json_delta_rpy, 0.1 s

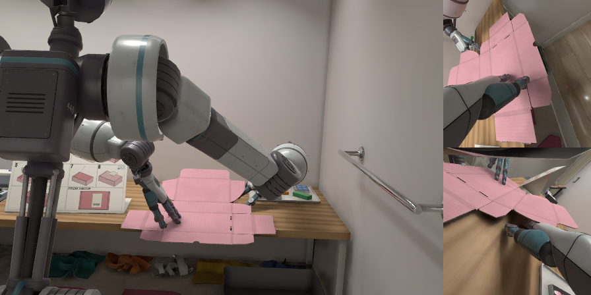R 756 -514 787, 10 0 -99, 0 100 0, 59, tips 89 108 107, 47 180 115, 7 194 120. L 474 -102 837, 21 48 -85, -46 81 35, 59, tips 89 -108 107, 44 -180 115, 6 -194 121. Base. Camera -931 -379 1329, 98 1 -17, 2 -100 3

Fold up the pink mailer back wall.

{"left": {"position": {"x": 2.1, "y": 1.4, "z": -6.0}, "rotation": {"roll": -2.3, "pitch": 2.5, "yaw": -0.6}, "grip": 0.47}}
